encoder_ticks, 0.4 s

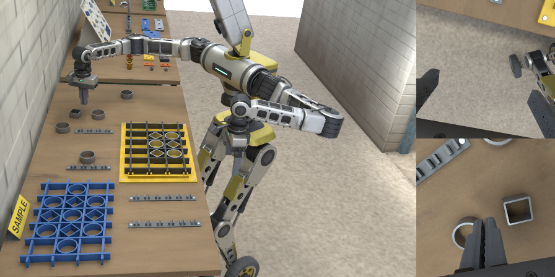R joints 80 54 -76 72 -97 94 -23, 518 -387 90, 0 0 -100, 65 -76 0, 2. L joints 116 85 -106 125 -82 97 11, 325 345 151, 0 0 -100, -49 -87 0, 110. Torso joints 403. Base. Camera 1223 1248 975, -56 -65 -51, -79 61 10
2961,2665,1188,2871,941,3123,1781,2,3369,3011,844,3470,1113,3148,2174,110,403,0,0,2048

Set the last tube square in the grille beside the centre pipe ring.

2968,2636,1187,2708,927,3104,1632,6,3369,3010,844,3470,1113,3148,2174,110,403,0,0,2048
